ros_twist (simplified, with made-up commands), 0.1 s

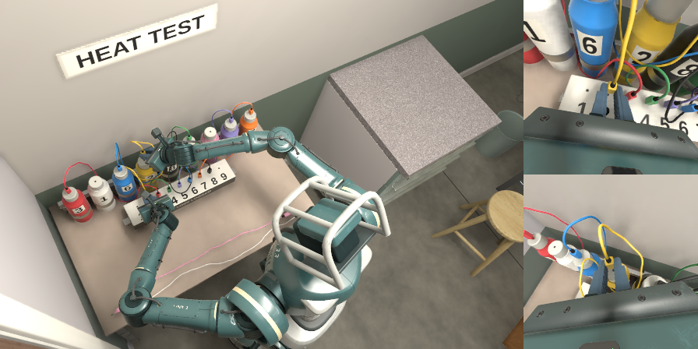R 683 84 245, 71 24 -67, 32 -95 0, 13. L 604 151 96, 73 -16 -66, -23 -97 -2, 13. Base. Camera 47 435 1545, 21 -41 -89, -71 -69 15

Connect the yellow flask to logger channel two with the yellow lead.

right_twist: {linear: {x: 0.000, y: 0.003, z: -0.023}, angular: {x: 0.00, y: 0.00, z: 0.00}}
right_gripper: {position: 0.000}
left_twist: {linear: {x: 0.000, y: 0.004, z: -0.031}, angular: {x: 0.00, y: 0.00, z: 0.00}}
left_gripper: {position: 0.000}
cmd_vel: {linear: {x: 0.000, y: 0.000}, angular: {z: 0.00}}
